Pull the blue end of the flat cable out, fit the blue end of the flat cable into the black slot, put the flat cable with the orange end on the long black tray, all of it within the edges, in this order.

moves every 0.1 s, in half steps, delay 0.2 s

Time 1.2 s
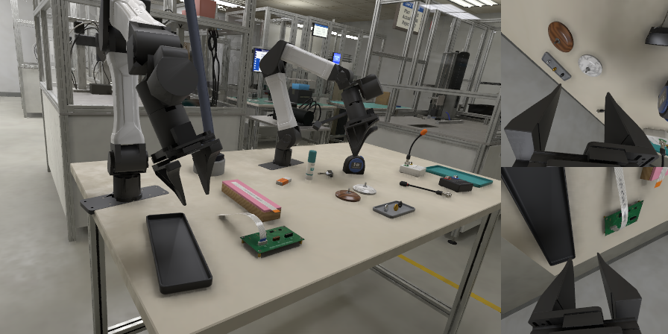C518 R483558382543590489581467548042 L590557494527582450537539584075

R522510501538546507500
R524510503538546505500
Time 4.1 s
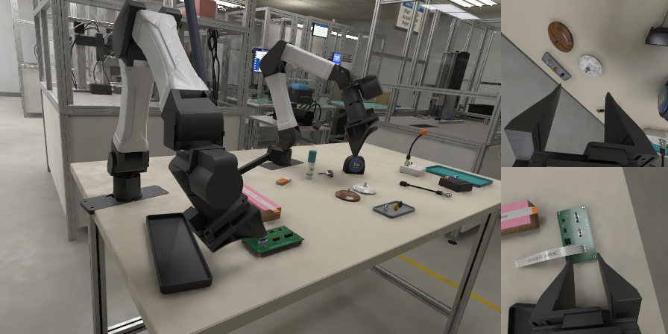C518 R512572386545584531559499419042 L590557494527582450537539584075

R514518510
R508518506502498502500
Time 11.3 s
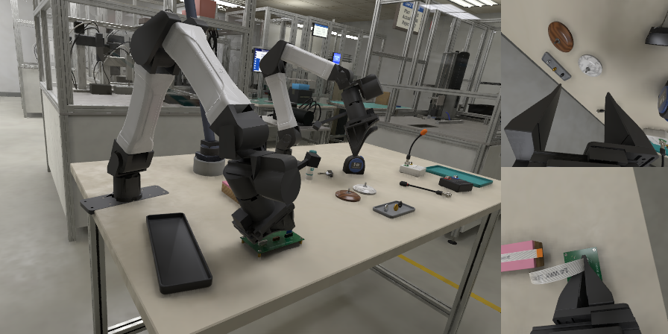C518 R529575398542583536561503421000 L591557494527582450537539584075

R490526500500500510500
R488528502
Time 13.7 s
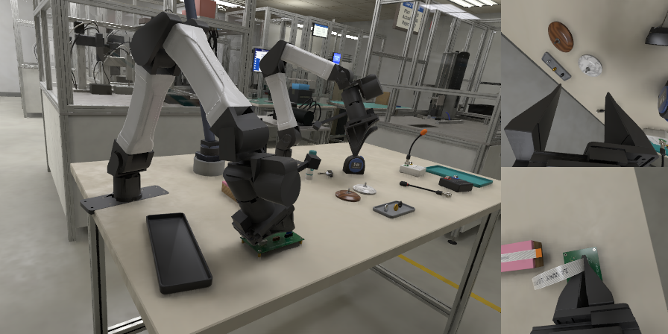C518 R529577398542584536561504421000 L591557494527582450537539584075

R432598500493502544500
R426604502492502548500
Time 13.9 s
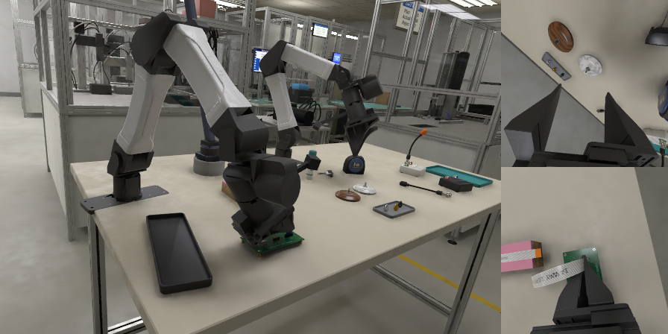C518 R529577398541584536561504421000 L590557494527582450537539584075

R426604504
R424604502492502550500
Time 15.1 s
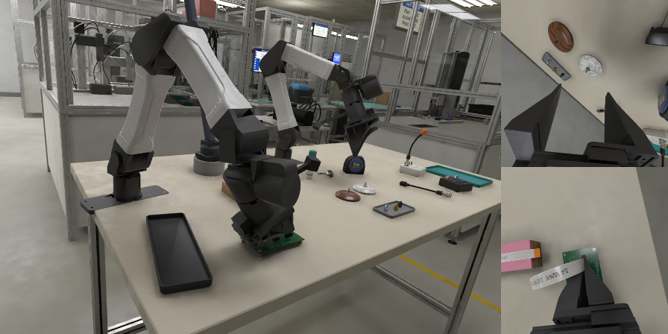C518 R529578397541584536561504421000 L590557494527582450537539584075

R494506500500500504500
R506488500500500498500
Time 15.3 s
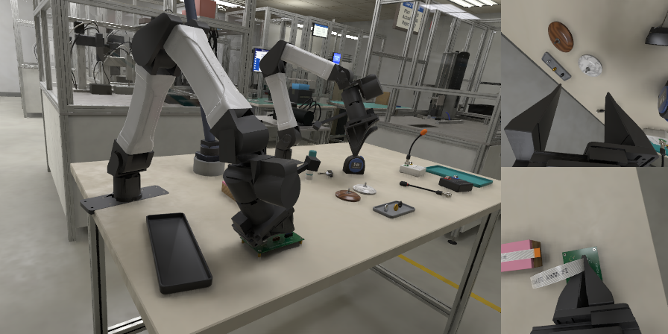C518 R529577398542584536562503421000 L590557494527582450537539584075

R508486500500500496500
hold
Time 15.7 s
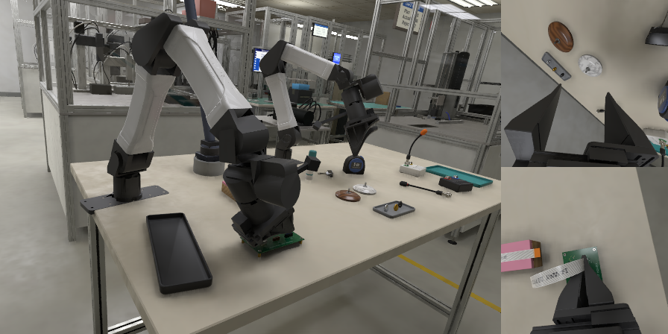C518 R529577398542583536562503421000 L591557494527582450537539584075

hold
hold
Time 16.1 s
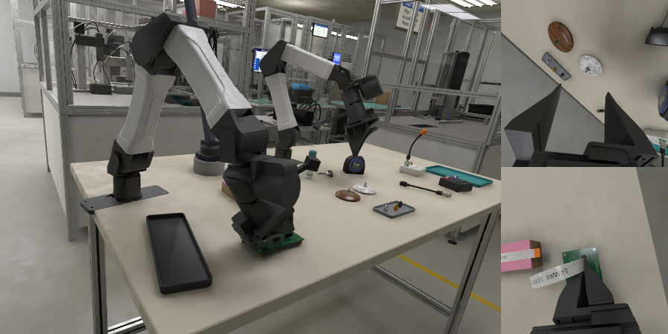C518 R529577398542583536562503421000 L590557494527582450537539584075

R498506502500500504540
R496506500500500504540
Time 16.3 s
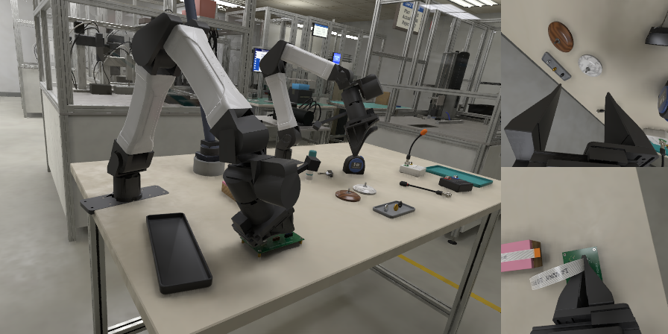C518 R529577398542583536561503421000 L590557494527582450537539584075

R496506500498500504535
hold
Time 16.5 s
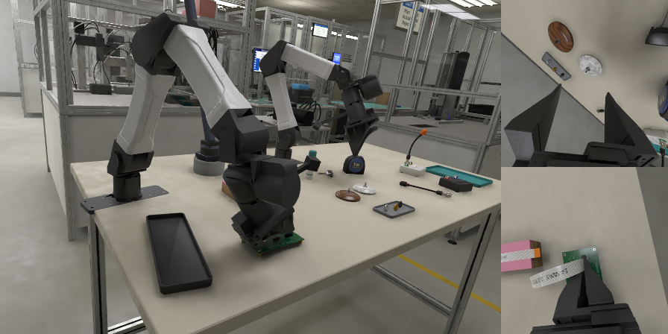C518 R529577398541584536561504421018 L590557494527582450537539584075

hold
hold
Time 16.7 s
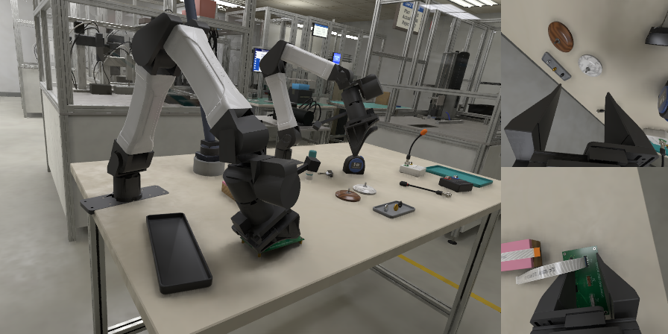C518 R529577398541584536561504421042 L591557494527582450537539584075

R490500496
R482498489
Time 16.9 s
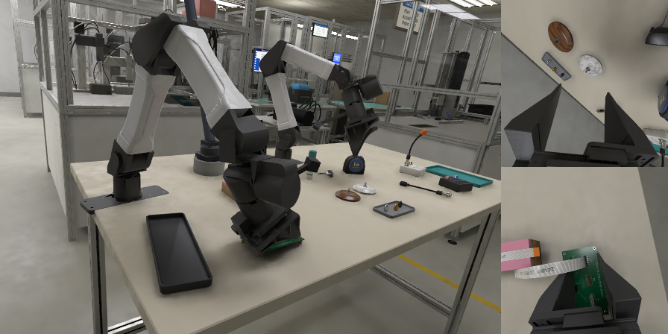C518 R529578398541584536561504421042 L590557494527582450537539584075

R471492483
R463484477
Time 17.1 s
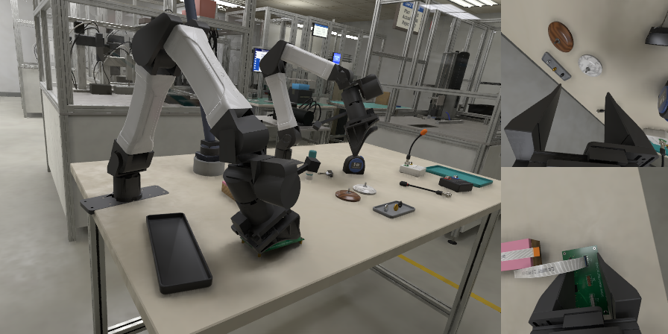C518 R528578397541584536561504421042 L591557494527582450537539584075

R469466479490490502500
R476452485480478501500
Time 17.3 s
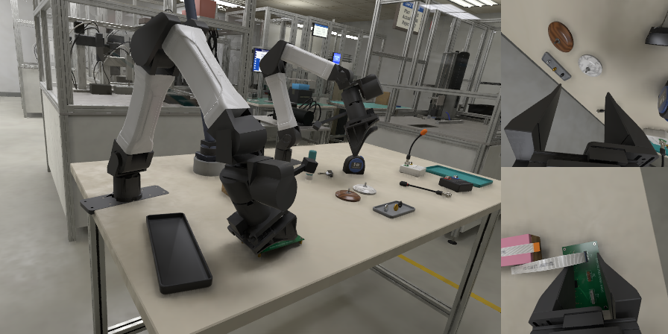C518 R525577395540584536561504421042 L591557494527582450537539584075

R486440488472472501500
R488442492472470501500
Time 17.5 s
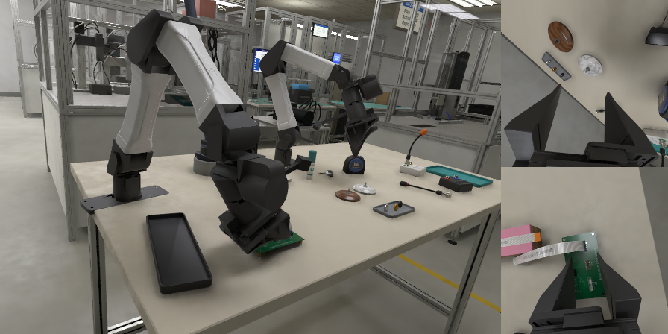C518 R522574394538586534564502424042 L590557494527582450537539584075

R490448494470470503500
R494458504470470503500
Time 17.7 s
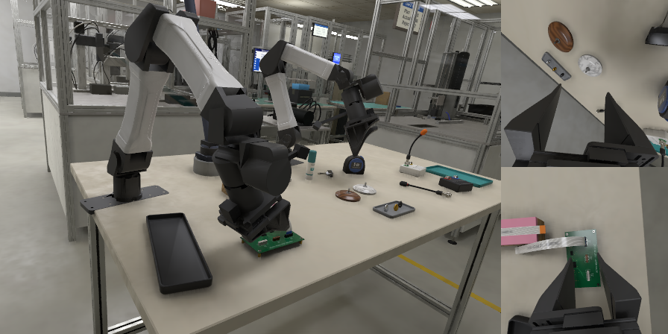C518 R521569393534589530572496430042 L590557494527582450537539584075

R498468514470470503500
R497474520472470503500
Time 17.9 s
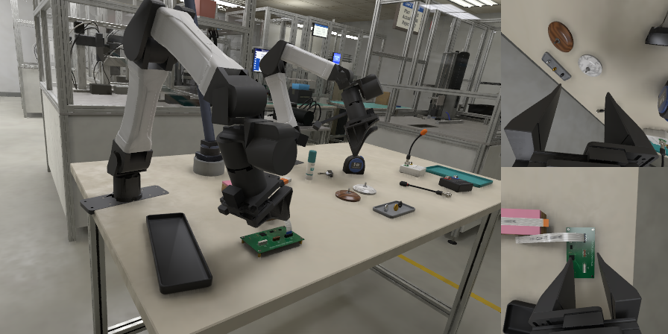C518 R520564392530592524578490439042 L591557494527582450537539584075

R499480526470470503500
R501484532470470503500
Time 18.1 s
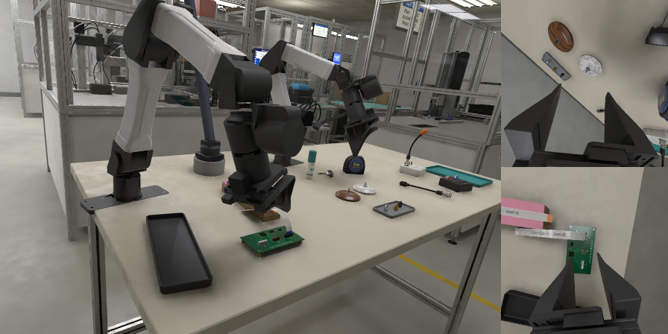C518 R520562394527595518584486448042 L590557494527582450537539584075

R501488534470470503500
R499494534472470503500
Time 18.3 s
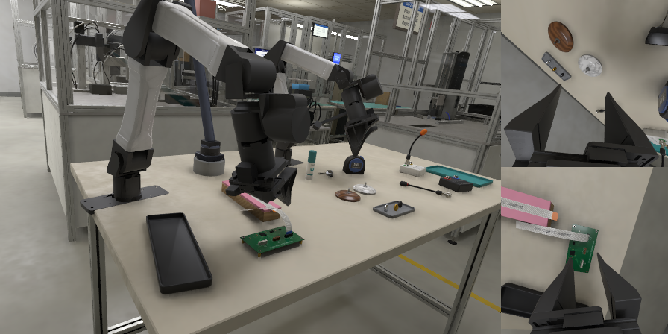C518 R520560397524596511589482459042 L591557494527582450537539584075

R499498532472470503500
R501498532470468503500
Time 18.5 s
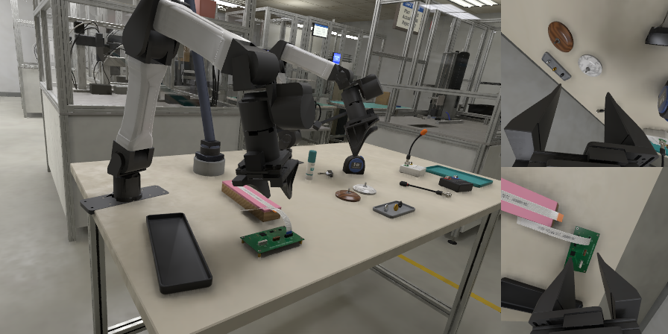C518 R520559400523597504593480470042 L590557494527582450537539584075

R501496532470468503500
R501496532470470503500
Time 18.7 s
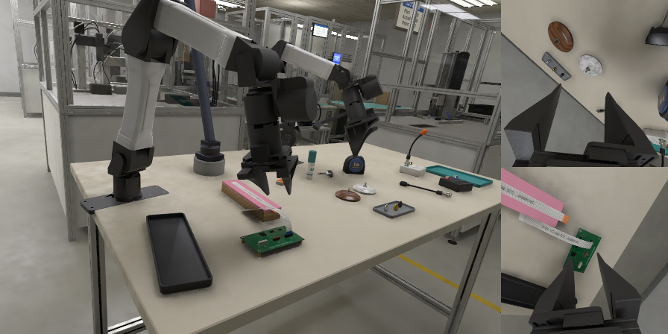C518 R520560403521598497596479481042 L591557494527582450537539584075

R501496530470470503500
R503496532470470503500
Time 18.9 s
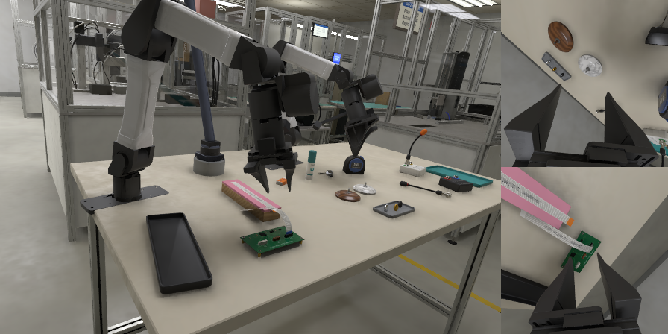C518 R520559406521597490598479494042 L590557494527582450537539584075

R503496532472470501500
R503498532472470501500
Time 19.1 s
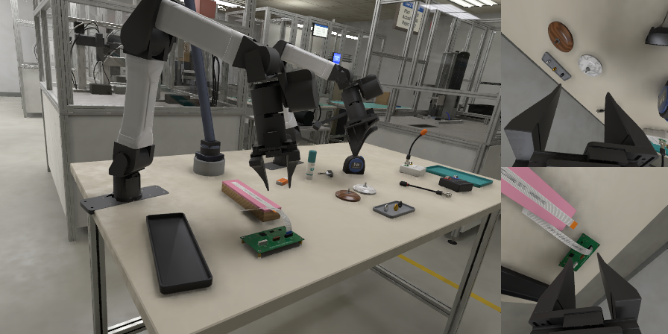C518 R520559409521596482598480506042 L591557494527582450537539584075

R501498532472470503500
R503500534470470503500
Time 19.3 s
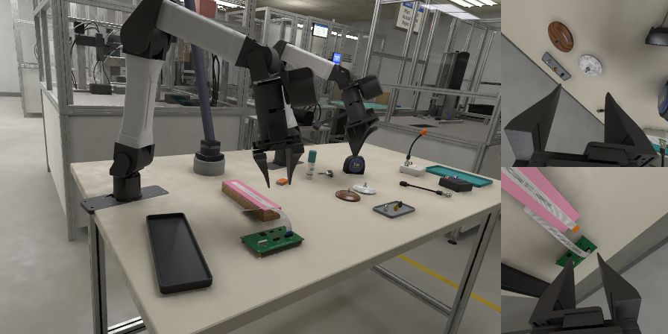C518 R521559413522594476597482518042 L590557494527582450537539584075

R505504528470470503500
R503510520472472503500
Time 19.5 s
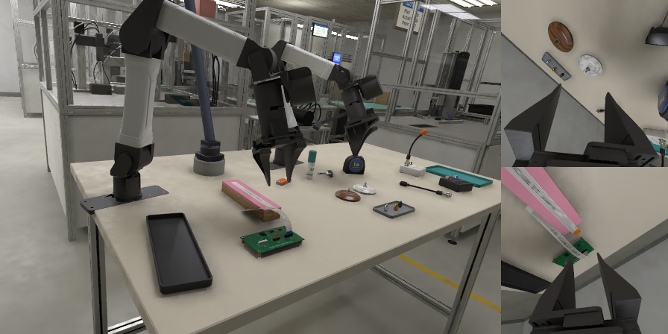C518 R521559416524592469594485529042 L590557494527582450537539584075

R504516508472472503500
R504522498474474501500
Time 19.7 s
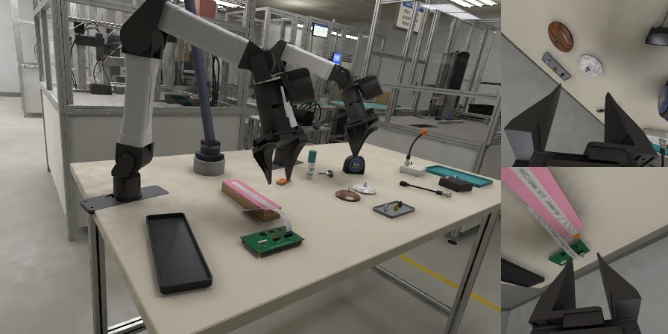C518 R522560419526589463591490540042 L591557494527582450537539584075

R504522494480478501500
R502516494486486502500
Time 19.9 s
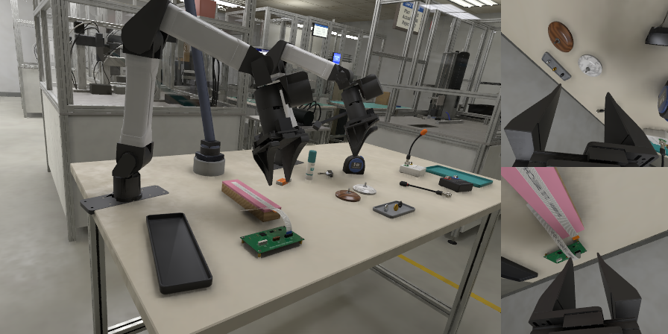C518 R522562419529586457587495549042 L591557494527582450537539584075

R502508496
hold
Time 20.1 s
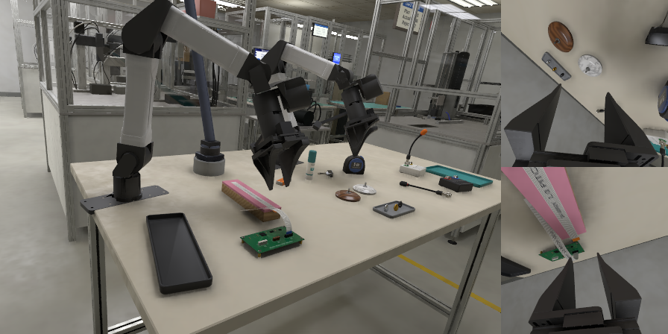C518 R522564419531583454584499555042 L591557494527582450537539584075

hold
hold
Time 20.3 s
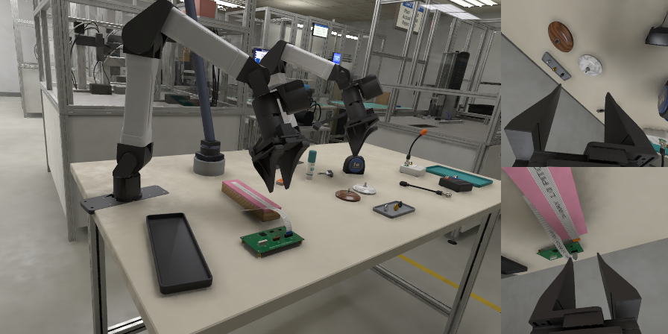C518 R523565418532582453583500556042 L590557494527582450537539584075

R500508496498498502488
R500518490
R500530486498496506500
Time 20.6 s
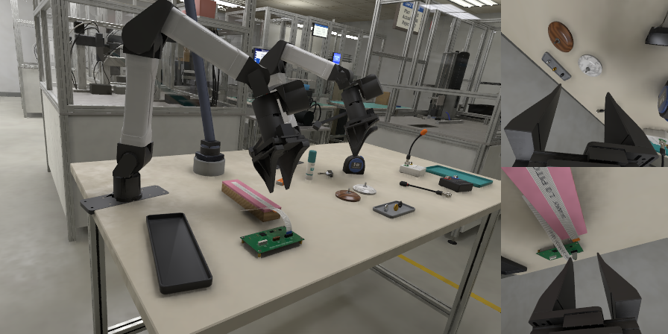C518 R523565418532582453583500556042 L591557494527582450537539584075

R499538478500496508500
R499540478500496508500
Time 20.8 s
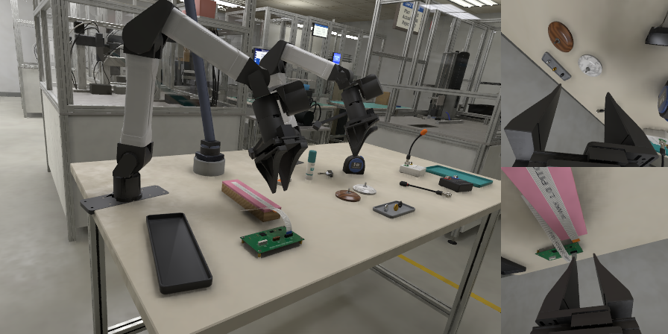C518 R523566417532582453582500557030 L590557494527582450537539584075

R499536482500496506500
R498530492
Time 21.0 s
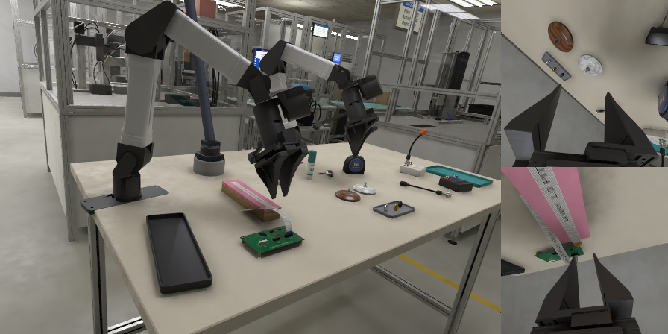C518 R523570415530583453581503558030 L590557494527582450537539584075

R500526496
R500522500
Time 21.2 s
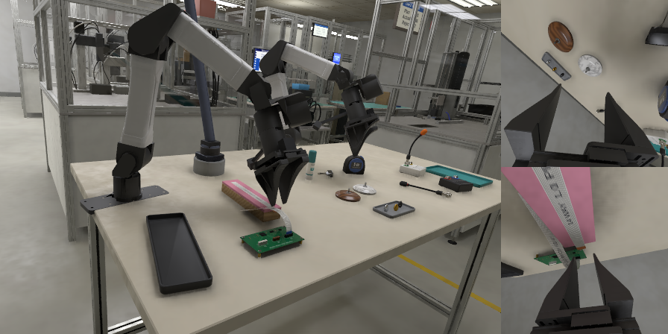C518 R523573413529583453581504559030 L591557494527582450537539584075

R500516500
R498510500
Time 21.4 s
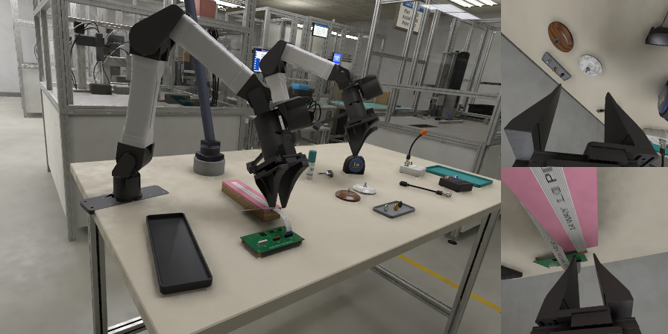C518 R523575413530583453581504559030 L591557494527582450537539584075

hold
hold
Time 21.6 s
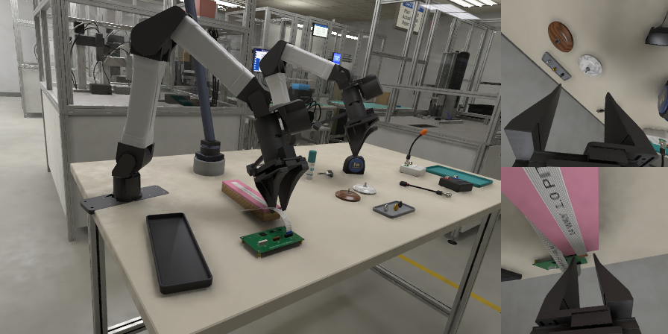C518 R523576413530583453581505559030 L590557494527582450537539584075

R498506500502500502497
R498506500502500502496
hold
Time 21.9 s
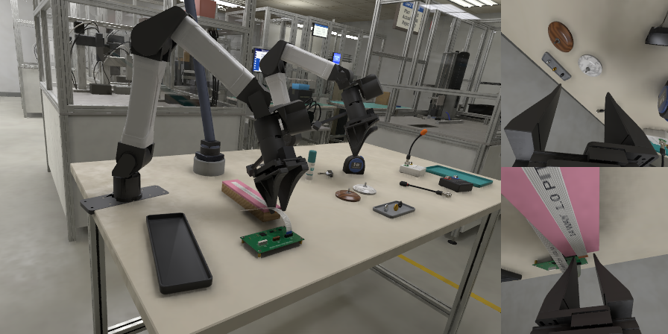C518 R523576413529583453581504559029 L591557494527582450537539584075

R500502500500500500497
hold
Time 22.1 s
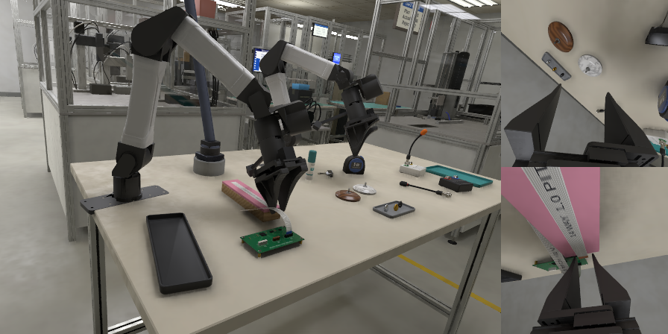C518 R523576413529584453581505559026 L591557494527582450537539584075

R498504498500500500497
hold
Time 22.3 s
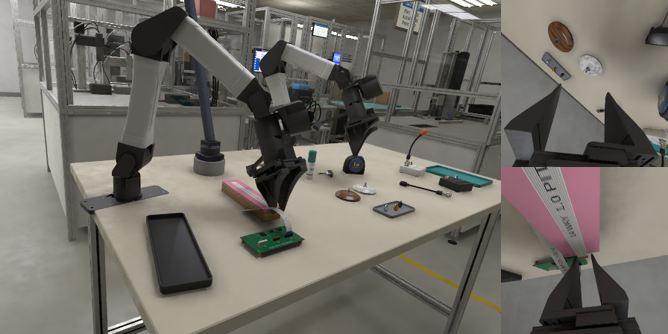C518 R523576414530583453581504559023 L591557494527582450537539584075

R498504498500500500497
hold
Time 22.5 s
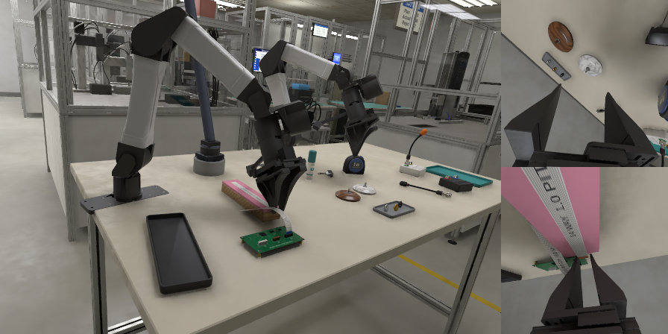C518 R523576414530583453581504559020 L590557494527582450537539584075

R498502500500500500497
hold
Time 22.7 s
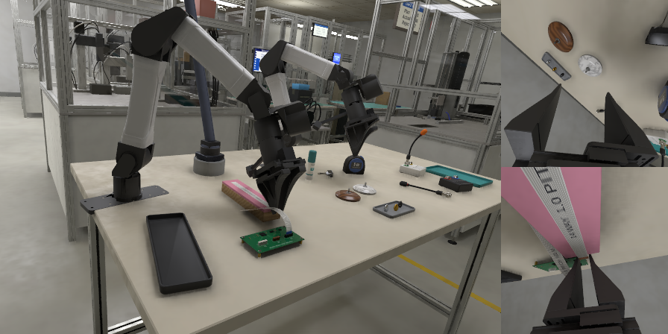C518 R523576413530583453581504559017 L591557494527582450537539584075

hold
R500500498
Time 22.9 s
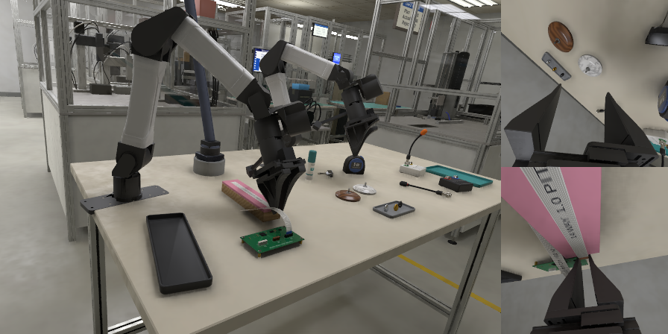C518 R523577414529583453581504559015 L590557494527582450537539584075

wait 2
R500490502
R498478504
R496456504
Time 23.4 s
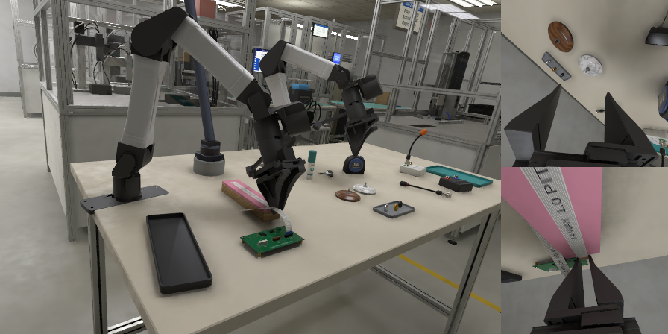C518 R523577414529583453581504559015 L591557494527582450537539584075

R496432510
R493410518500500498500
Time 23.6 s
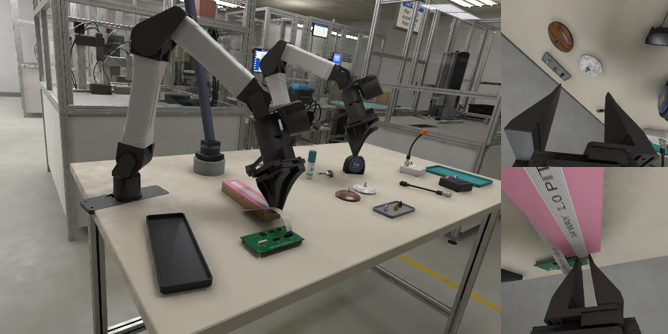C518 R522575414529584454581505559015 L591557494527582450537539584075

R489400524
R481398533
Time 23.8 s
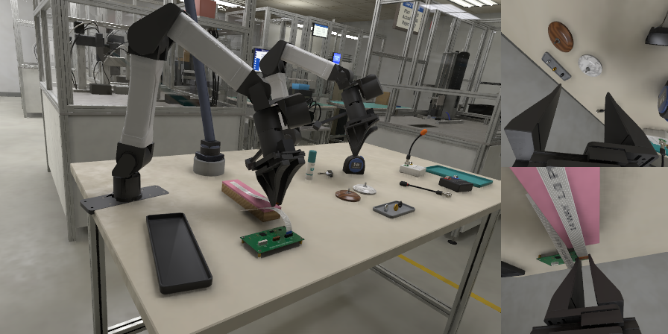C518 R521568415529584454580505559015 L591557494527582450537539584075

R473400543
R466404551
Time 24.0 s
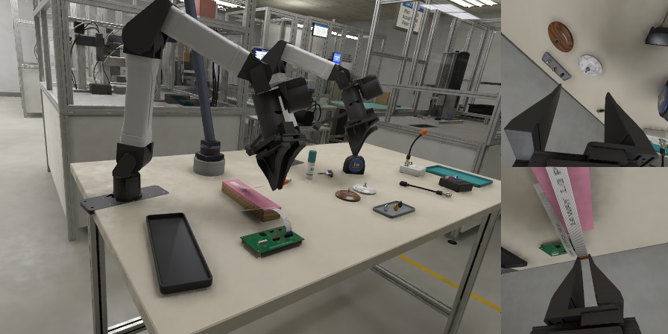C518 R520558418529584454580505559015 L590557494527582450537539584075

R462400551
R459396543500502496500
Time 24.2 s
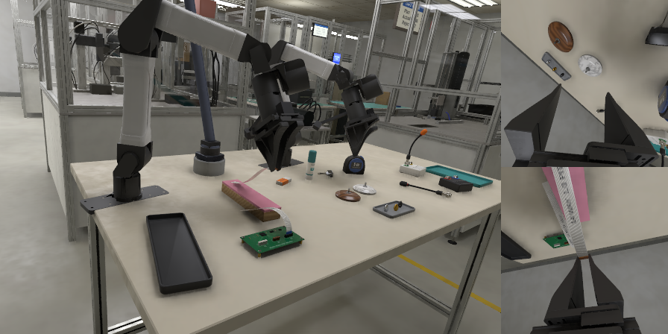C518 R518549422529584454580505559015 L590557494527582450537539584075

R455396529498502492500
R448408504498504490500
